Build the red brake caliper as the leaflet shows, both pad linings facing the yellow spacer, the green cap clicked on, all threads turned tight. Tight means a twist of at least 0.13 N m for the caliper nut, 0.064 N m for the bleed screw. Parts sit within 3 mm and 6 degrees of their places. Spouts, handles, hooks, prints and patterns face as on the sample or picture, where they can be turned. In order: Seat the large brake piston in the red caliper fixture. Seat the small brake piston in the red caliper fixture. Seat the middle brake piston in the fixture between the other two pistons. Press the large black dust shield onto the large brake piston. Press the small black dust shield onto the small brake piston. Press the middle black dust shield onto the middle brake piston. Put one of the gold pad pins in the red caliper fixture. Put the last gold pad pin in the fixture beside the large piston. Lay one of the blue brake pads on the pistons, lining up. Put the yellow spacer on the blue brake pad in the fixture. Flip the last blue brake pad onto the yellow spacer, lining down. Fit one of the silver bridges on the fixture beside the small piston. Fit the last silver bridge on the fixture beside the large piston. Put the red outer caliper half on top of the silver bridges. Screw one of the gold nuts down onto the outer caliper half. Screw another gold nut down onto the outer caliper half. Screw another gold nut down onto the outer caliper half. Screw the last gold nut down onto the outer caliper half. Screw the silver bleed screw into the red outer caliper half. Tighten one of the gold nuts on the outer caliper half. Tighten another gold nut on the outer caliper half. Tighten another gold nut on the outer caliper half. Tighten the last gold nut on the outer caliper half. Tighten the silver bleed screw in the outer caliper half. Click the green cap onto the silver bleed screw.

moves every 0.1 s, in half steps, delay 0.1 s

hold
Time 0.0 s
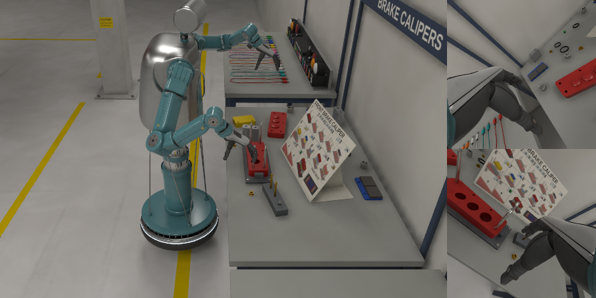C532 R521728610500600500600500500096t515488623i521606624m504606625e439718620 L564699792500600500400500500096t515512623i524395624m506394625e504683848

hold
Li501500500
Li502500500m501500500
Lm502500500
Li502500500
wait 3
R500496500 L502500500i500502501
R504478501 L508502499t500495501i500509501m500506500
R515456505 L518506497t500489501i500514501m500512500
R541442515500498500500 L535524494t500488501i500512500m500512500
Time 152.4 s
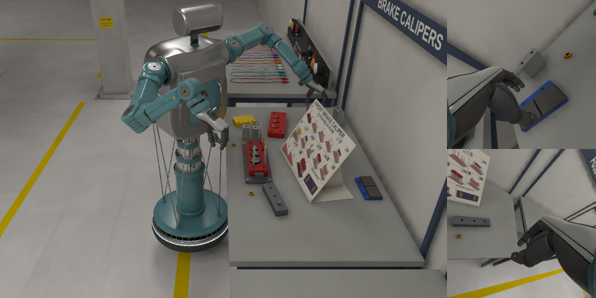C532 R496685560500600501583500444009t515530624i515564626m506543574e421676598 L634744777500600500400500503067t515494625i524412625m506412625e559660817

R483500473
hold
hold
R499500502
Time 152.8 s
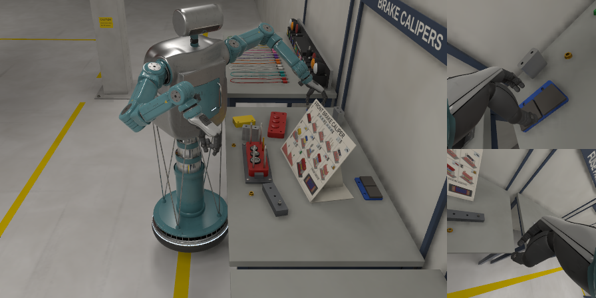C532 R493684555500600500583500444009t515530624i515564626m506543574e421675598 L634744777500600500400500503067t515494625i524412625m506412625e559660817

hold
L502510501
L502528501
L500544500500500497500
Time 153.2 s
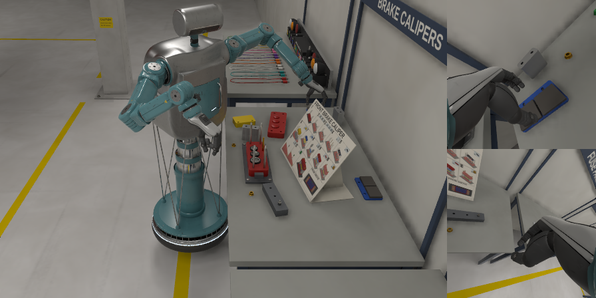C532 R492684555500600500582500443009t515530624i515564626m506543574e420675598 L634745777500600500400500503067t515494625i524412625m506412625e560660817

L499552502
L499548502
L500542500
L500530500
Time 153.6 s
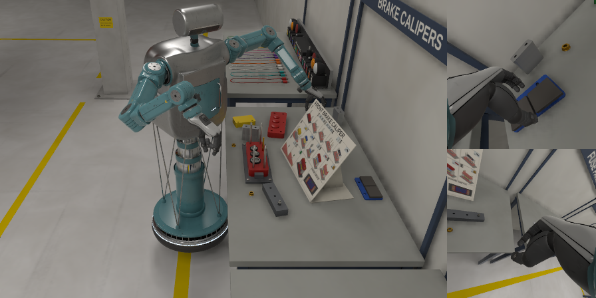C532 R492685555500600500582500443009t515530624i515564626m506543574e420675598 L634754777501600500400501503067t515494625i524412625m507412625e563663815

hold
hold
L500500500
hold
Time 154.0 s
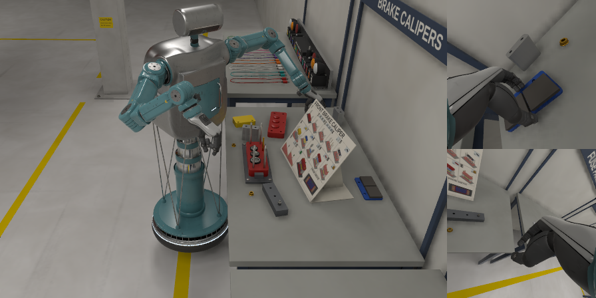C532 R492684555500600500582500443009t515530624i515564626m506543574e420675598 L634758777502600500400502503067t515494625i524412625m506412625e564664813

Lt500497500i500504500m500503500
Lt500495500i500506500m500505500
L500502500m500505500
Lt500496500i500505500m500505500
Lt500496500i500505500m500505500
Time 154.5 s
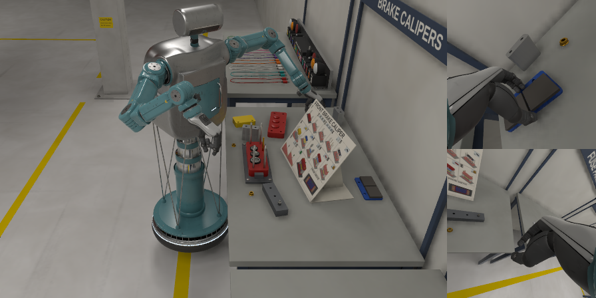C532 R492685555500600500582500443009t515530624i515564626m506543574e420675598 L634758777502600500400502503058t516490625i524418625m506416625e565665813

Lt500496500i500505500m500505500
Lt499496500i500505500m500505500
Lt500501500i500501500m500505500
Li500499500m500505500
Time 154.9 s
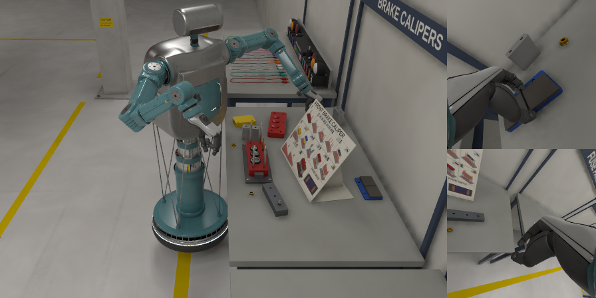C532 R492685555500600500582500443009t515530624i515564626m506543574e420675598 L634758777502600500400502503051t515489625i524422625m506423626e565665813

Lt500490499i500504500m500504499
Lt501478497i499510499m500509497
Lt502469494i499515498m499513496
Lt502471494m499514496
Lt502470493i499516497m499516496
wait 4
L500492500
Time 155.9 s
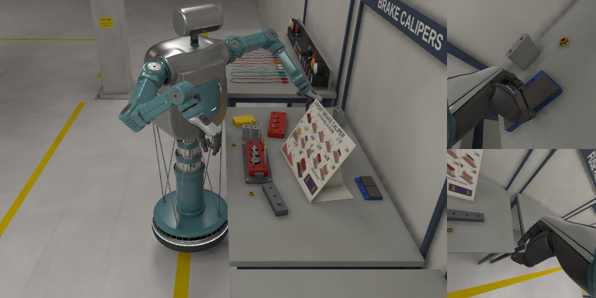C532 R492685555500600500582500443009t515530624i515564626m506543574e420675598 L634759777502600500400502503047t515485625i524423625m506423625e565665813

L500484500
L498470496
R498500499 L491458491
L481448479
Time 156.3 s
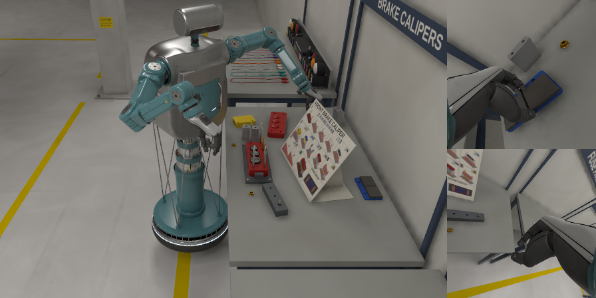C532 R493684555500600500582500443009t515530624i515564626m506543574e420675598 L633755777501600500400501503047t515485625i524424625m506424626e564663814

L471446469
L455446453
L443446442
L437442433501498498500
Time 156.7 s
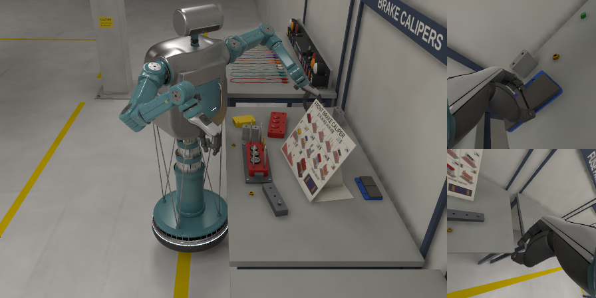C532 R493684555500600500582500443009t515530624i515564626m506543574e421675598 L624744767502600500400502503047t515485625i524424625m506424626e559659818

L436444432
L436444432e500508500
L437446433
L441450438499500502500
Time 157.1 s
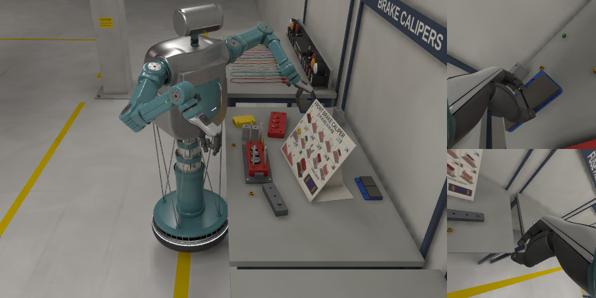C532 R493685555500600500582500443009t515530624i515564626m506543574e421675598 L611733753503600501400502502047t515485625i524424625m506424626e559660818

L448458448
L462466460
L474476471
L484486484
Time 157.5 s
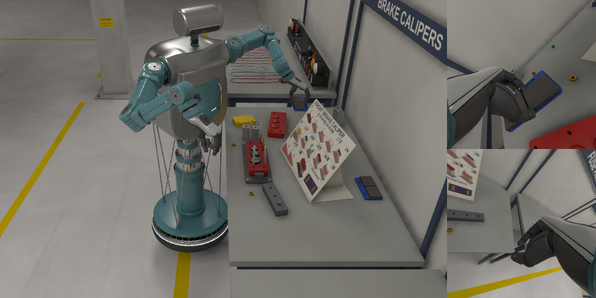C532 R493685555500600500582500443009t515530624i515564626m506543574e421675598 L602726744502600500400502502047t515485625i524424625m506424626e562661815

hold
hold
hold
B499497500
B497488500
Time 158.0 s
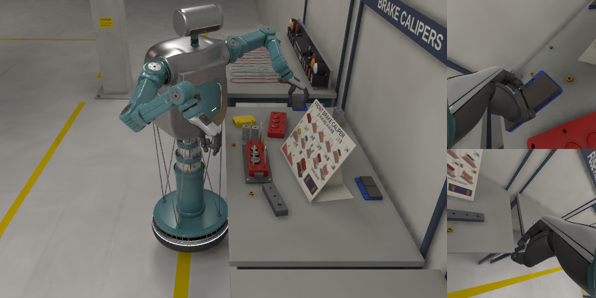C532 R492684555500600500582500443009t515530624i515564626m506543574e420675598 L602726743502600500400502502047t515485625i524424625m506424626e562662815

B493476500
B488464500
B485454500
B483447500
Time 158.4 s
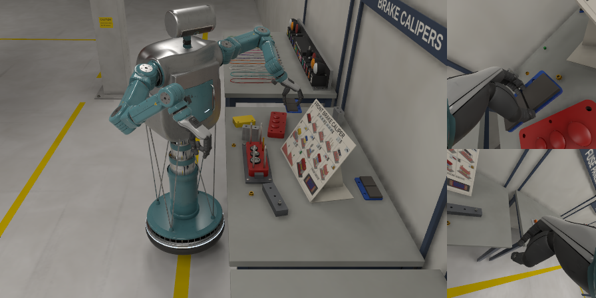C532 R479684548500600500582500443009t515530624i515564626m506543574e407675591 L588726736501600500400501502047t515485625i524424625m506424626e549662808

B482442500
B481441500
B482442500
B483446500
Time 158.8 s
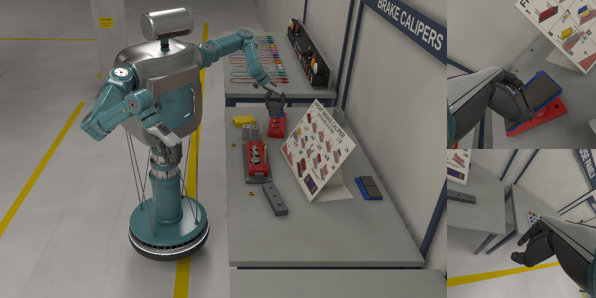C532 R458685536500600500582500443009t515530624i515564626m506543574e389675582 L567726725502600500400502502047t515485625i524424625m506424626e531662798

B485452500
B488461500
B491472500
B495484500
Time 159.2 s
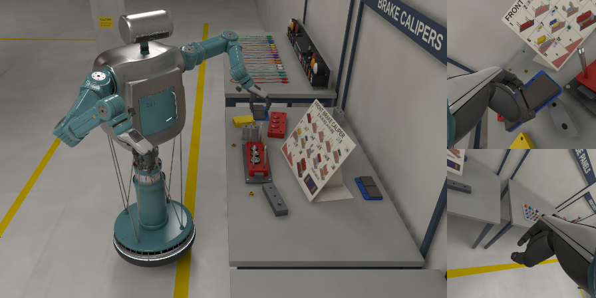C532 R438685526500600500582500443009t515530624i515564626m506543574e366675570 L547725715502600500400502502047t515485625i524424625m506424626e508662786

hold
hold
hold
Lt503470493i498516497m500515495
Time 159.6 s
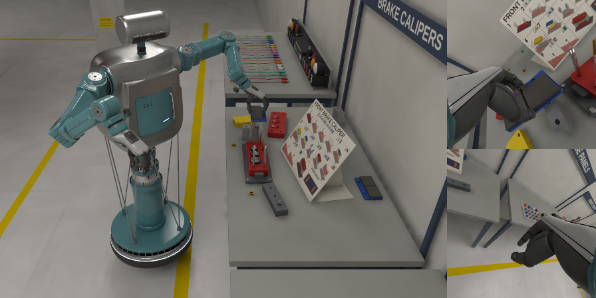C532 R438685526500600500583500444009t515530624i515564626m506543574e365675569 L547726714502600500400502502047t515485625i524424625m506424626e507662786

hold
hold
hold
L500486500
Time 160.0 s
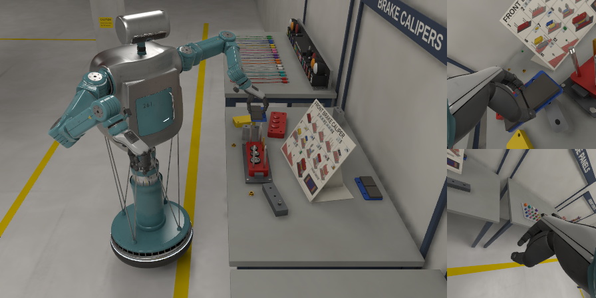C532 R437685526500600500582500443009t515530624i515564626m506543574e365675569 L546726714502600500400502502047t516485625i524424625m507424626e507662786

L498476499
L498464499
L498456496
L499448484
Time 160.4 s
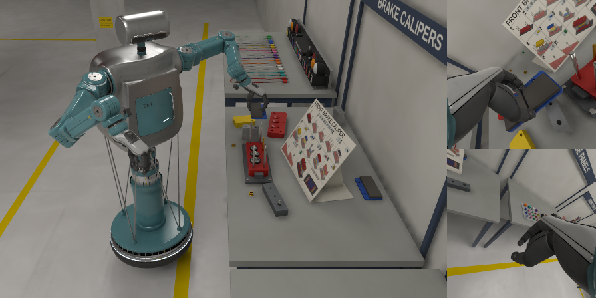C532 R437685526500600500582500443009t515530624i515564626m506543574e365675569 L546720714502600500400502502047t516486625i524424625m507424626e507661786

L497448466
L495456438
L495466415500498500500
L493480397
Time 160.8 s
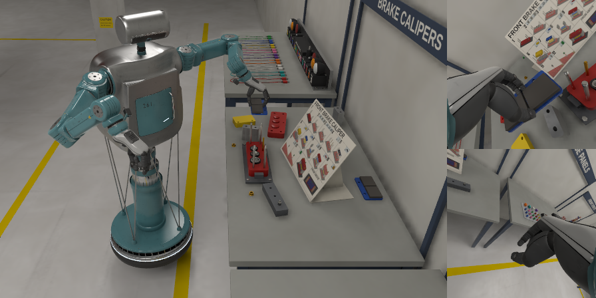C532 R437684526500600500582500443009t515530624i515564626m506543574e365675569 L545711702502600500400502501047t516485625i524424625m507424626e516665776

L491490388
L491494385
L491496385e547522376
L490498387e533516378
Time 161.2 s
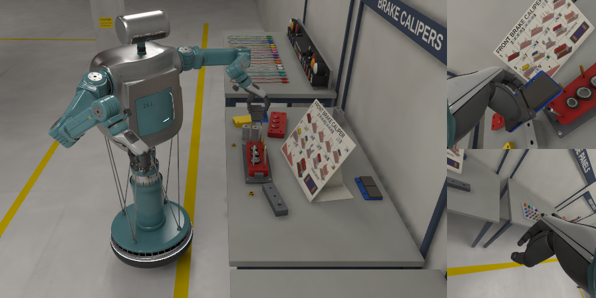C532 R437685526500600500582500443009t515530624i515564626m506543574e365675569 L544711679501600500400501501047t516485625i524424625m507424626e529672751

L490502390500498500500e522512380
L491512400e511514395
L493524417e502516415
L495540442e497522446
